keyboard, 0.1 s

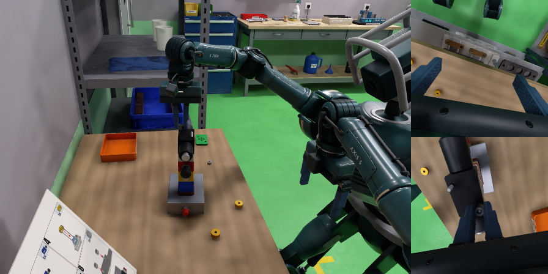R -57 391 794, 0 100 0, -100 0 -4, 14. L 284 459 575, 0 100 0, 30 0 -95, 110. Base. Camera 646, 2 48 88, 100 -3 0

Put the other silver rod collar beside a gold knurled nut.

R> r9 x13
